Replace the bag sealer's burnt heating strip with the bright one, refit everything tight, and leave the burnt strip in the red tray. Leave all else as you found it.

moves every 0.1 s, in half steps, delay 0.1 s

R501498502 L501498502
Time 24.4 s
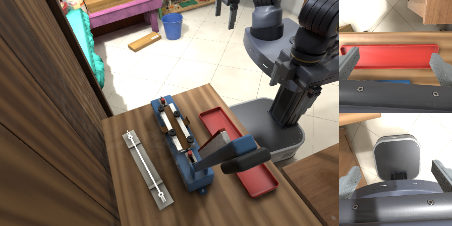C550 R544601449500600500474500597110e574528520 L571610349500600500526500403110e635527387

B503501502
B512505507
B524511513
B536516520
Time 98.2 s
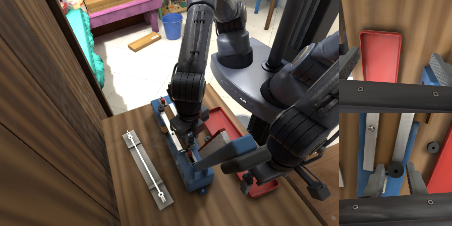C550 R503642340500600500581500558033e520551409 L549638301500600500406500465110e602531334

R500498503
hold
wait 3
R500498503500456500500
R500498503500410500500
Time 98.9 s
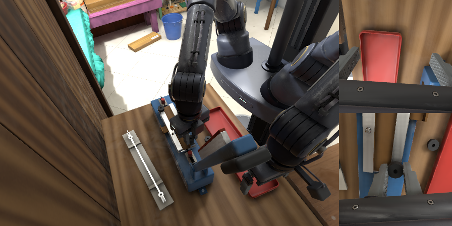C550 R503642340500600500583500555022e520551409 L549638301500600500406500465110e602531334

R500498503499394498500
R500498503499394498500
R500496503500392500500
R500496503500392500500
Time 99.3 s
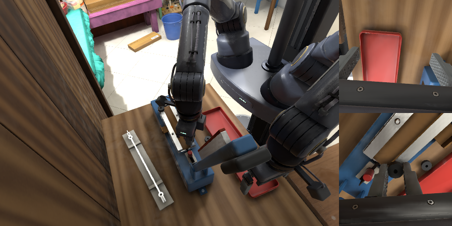C550 R503642340500600500525500597022e515553411 L549638301500600500406500465110e602531334

R500496503500392500500e468516509
R500496503500392500500
R500496503500394500500
R500496503500394500500
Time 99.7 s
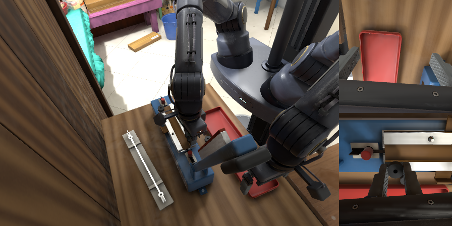C550 R503642340500600500447500585022e509556413 L549638301500600500406500465110e602531334

R500496503500392500500
R500496503500392500500
R500496503500394500500
R500496503500394500500e477522504
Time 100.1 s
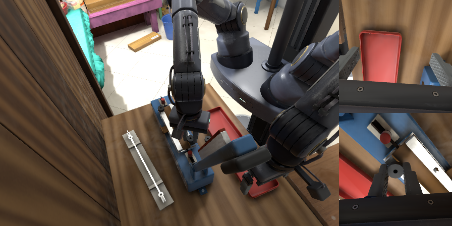C550 R503642340500600500402500521022e505559414 L549638301500600500406500465110e602531334

R500496503500394500500
R500496503500392500500
R500496503498392501500
R500496503500392500500
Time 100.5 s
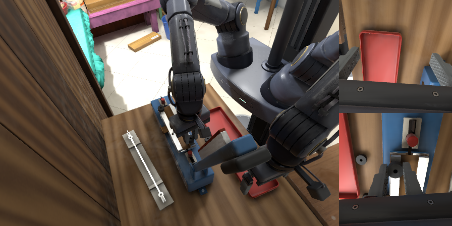C550 R503642340500600501417501445022e500563415 L549638301500600500406500465110e602531335

R500494503500390500500
R500494503500394500500e483520505
R500494503500394500500
R500494503499394498500
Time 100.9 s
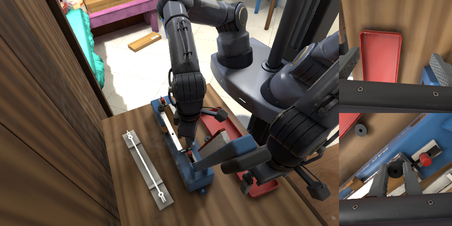C550 R503642340500600501483501401022e497566416 L549638301500600500406500465110e602531335

R501496504499392498500
R503500503500394500500
R501500502500394500500e487524501
R501498502500402500500
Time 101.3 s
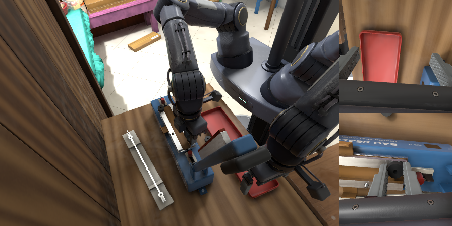C550 R503642340500600500551500414022e494570417 L549638301500600500406500465110e602531334

R501498504500438500500
R503496503500478500500
R501496502
hold
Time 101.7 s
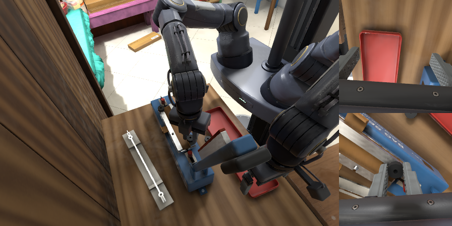C550 R503641340500600500590500456022e493572417 L549638301500600500406500465110e602531334

hold
hold
R501480507498504501500
R502464514498514501500
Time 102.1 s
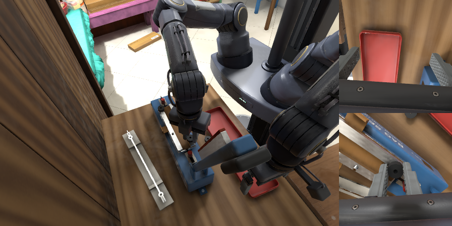C550 R503641340500600500590500455022e493572417 L549638301500600500406500465110e602531334

R503468534500538500500
R504484553500566500500
R502492562500590500500e488464553
R503496567500606500500
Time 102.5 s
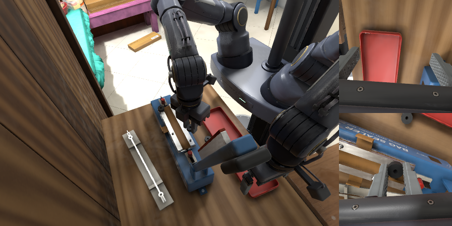C550 R503636348499600500567500426022e492565423 L549638301500600500406500465110e602531334

R504498565500612500500
R504498565500614500500
R503498564500612500500
R504500565500614500500e515456548
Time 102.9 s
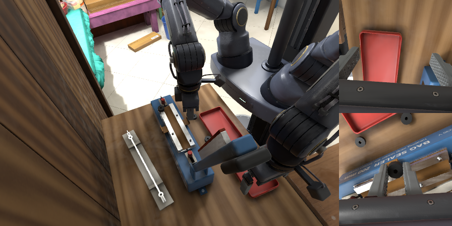C550 R504636362499600500490500400022e493555435 L549638301500600500406500465110e602531334

R504498565500614500500
R504498565502612499500
R504498565502614499500
R503500564500612500500
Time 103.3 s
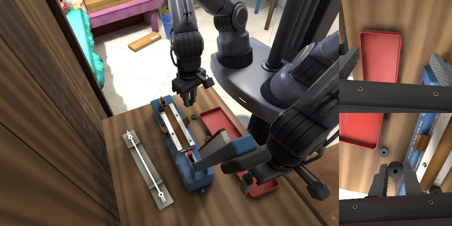C550 R505636374500600500424500434022e498545445 L549638301500600500406500465110e602531334

R503504564500612500500
R504510563500612500500
R504526553500612500500
R503542540500612500500e516490500
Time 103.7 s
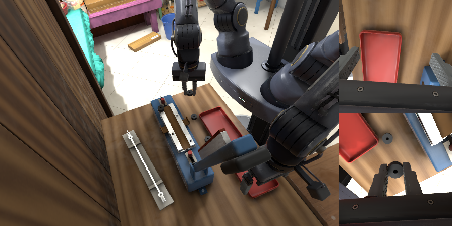C550 R505637388500600500401500513022e506536453 L549638301500600500406500465110e602531334

R503552524500608500500e506500479
R501558513500602500500e505506463
R502560506500582500500e500512455
R501558502500554500500
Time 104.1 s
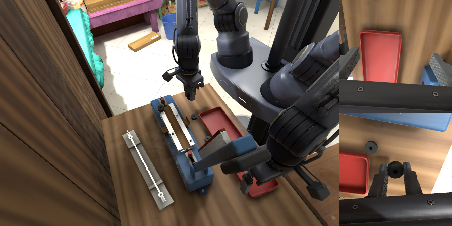C550 R506650393501600500449500586022e509535450 L549638301500600500406500465110e602531334

R501558502500526500500
R500556503500508500500
R500542503
R503528503498500501514
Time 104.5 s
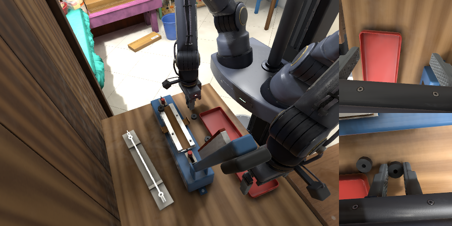C550 R506662393501600501464500593022e507540440 L549638301500600500406500465110e602531334

R503514503
hold
hold
hold
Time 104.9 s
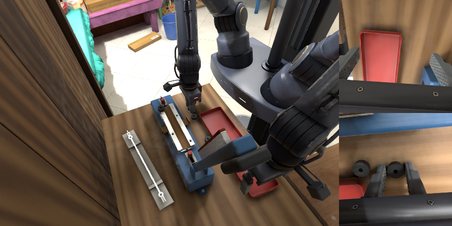C550 R506665393500600500465500594036e506541437 L549638301500600500406500465110e602531334

hold
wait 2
R501478502
R501454502500504500500
R501428502500524500500
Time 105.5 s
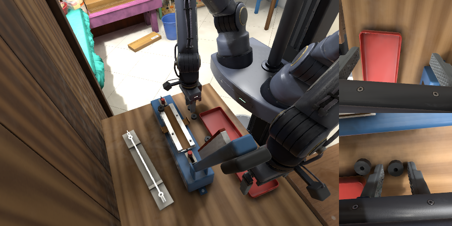C550 R506662393500600500465500594036e506541438 L549638301500600500406500465110e602531334

R497408500500548500500
R486400493500576500500
R473408484500598500500
R446436465500612500500
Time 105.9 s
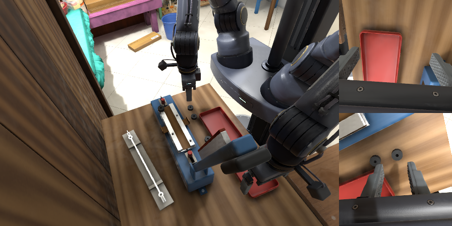C550 R504643392500600500508500600036e514532448 L549638301500600500406500465110e602531334

R422470451502612499500e493514458
R410490446502612499500e481526442
R413500449501612502500e484530437
R433514460500598503500
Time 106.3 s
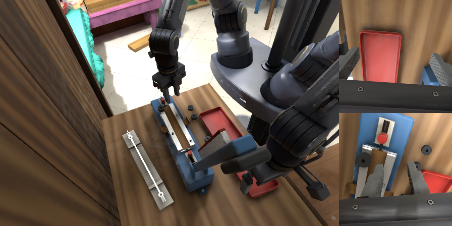C550 R486636381501600500581499559036e515534442 L548638301500600500406500465110e602531334

R452526470498580501500
R473530484498550501500
R492528497498522501476
R500516503
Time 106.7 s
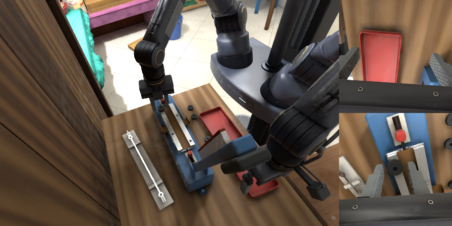C550 R478641376501600500599499515036e513539431 L549638301500600500406500465110e602531335

R500506503
hold
hold
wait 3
R501500502500454500500
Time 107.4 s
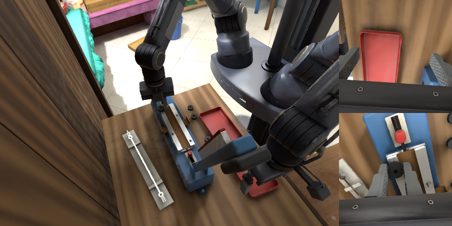C550 R477643376500600499599500512023e513540430 L549638301500600500406500465110e602531334

R501500502500406500500
R501500502500390500500
R501500502500388500500
R501500502500386500500
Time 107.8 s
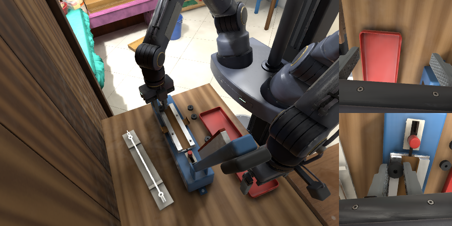C550 R477643376500600500580500560023e509541433 L549638301500600500406500465110e602531334

R501500502500386500500
R501500502500388500500e466516522
R501500502500388500500
R501500502499388498500
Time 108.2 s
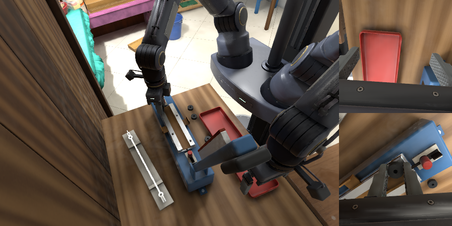C550 R477643376500600500508500600023e503543438 L549638301500600500406500465110e602531334

R501500502500390500500
R501500502500388500500
R501500502500388500500
R501500502500388500500
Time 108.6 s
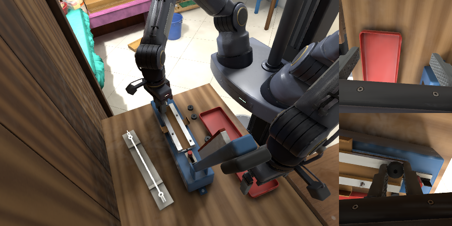C550 R477643376500600500431500572023e498547441 L549638301500600500406500465110e602531334

R501500502500388500500
R501500502500388500500e472526517
R501500502500388500500
R501500502502388499500
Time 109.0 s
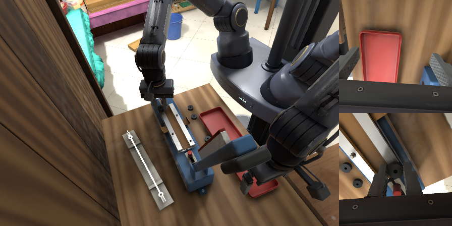C550 R477643376499600500400499498023e493551445 L549638301500600500406500465110e602531334

R501500502502390499500
R501498502499390498500
R501498502499388498500
R501498502500388500500e477528513
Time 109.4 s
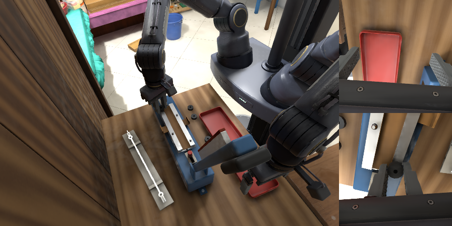C550 R477643376499600500434500425023e488555448 L549638301500600500406500465110e602532335

R501498502500390500500
R501498502500390500500
R501498502500396500510
R501498502500432500500
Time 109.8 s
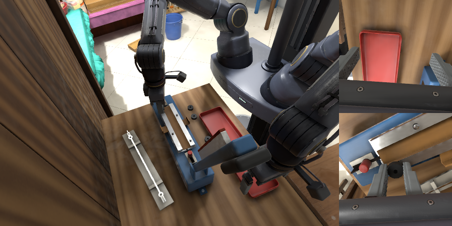C550 R477643376500600500502500400023e484560450 L549638301500600500406500465110e602531335

R501498502500478500500
R501498502500536500500
R501498502500586500500e510486494
R501500502500608500500
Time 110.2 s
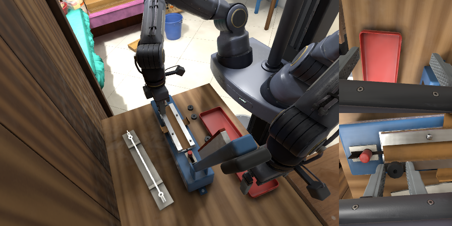C550 R478643376500600500537500407031e484561451 L549638301500600500406500465110e602531335

R500500503500612500500
R500498503500612500500
R503498503500612500500
R503498503500610500500e515482490
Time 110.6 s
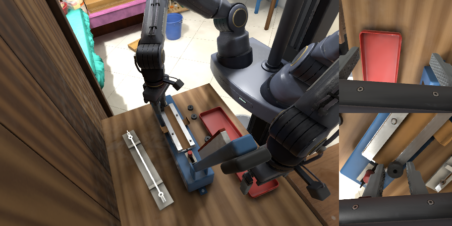C550 R477643376500600500459500409033e487556448 L549638301500600500406500465110e602531335

R501498502500610500500
R500500503500610500500
R501498502500608500500
R501498502500610500500
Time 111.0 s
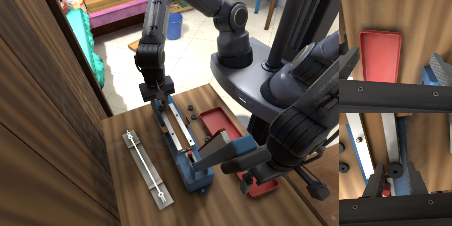C550 R477643376500600500405500468033e491552446 L548638301500600500406500465110e602531334

R501498502500612500500
R500498503500610500500e519486486
R500498503500612500500
R501500502500610500500
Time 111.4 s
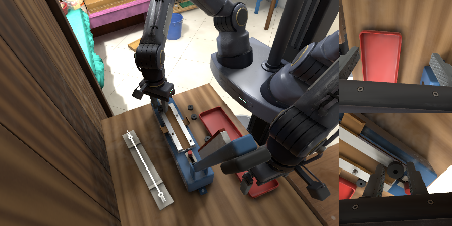C550 R477643376500600500418500558033e496547442 L549638301500600500406500465110e602531334

R503498500500610500500
R503498503500612500500
R501498502500612500500e521490484
R501498502500608500500
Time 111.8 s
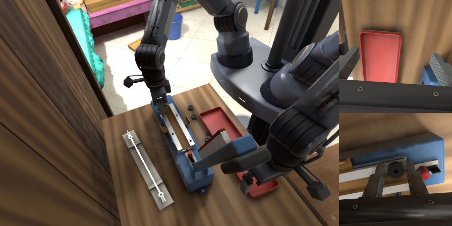C550 R478643376500600500488500599033e502544438 L549638301500600500406500465110e602531334

R500498503500610500500
R501498504500610500500
R501500502500612500500
R501500502501608502500
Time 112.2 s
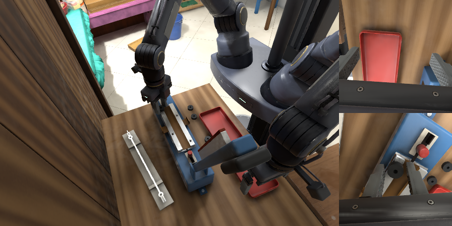C550 R478643376501600500566500575033e507542435 L549638301500600500406500465110e602531334

R500498503501602502479e523494480
R501498502500568500500
R501500502500522500500
R500500503500462500500
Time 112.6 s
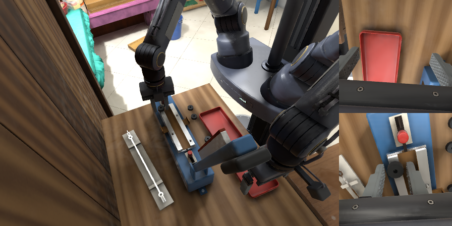C550 R478643376500600500599500515027e512540431 L549638301500600500406500465110e602531334

R501500504500414500500
R501500504500392500500
R501500504499388498500
R500498503499390498500
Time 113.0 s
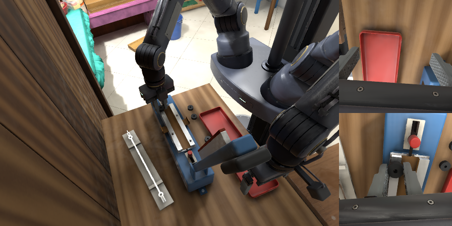C550 R478643376500600500578500562023e509541433 L549638301500600500406500465110e602531334

R500498503500388500500
R500498503500388500500e469516522
R500498503499388498500
R500498503499390498500
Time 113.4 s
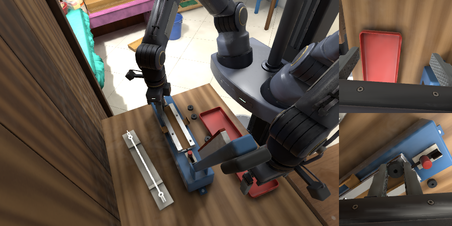C550 R478643376500600500507500600023e503543438 L549638301500600500406500465110e602531334

R500498503500388500500
R500498503500388500500
R501498502500388500500
R501498502500390500500
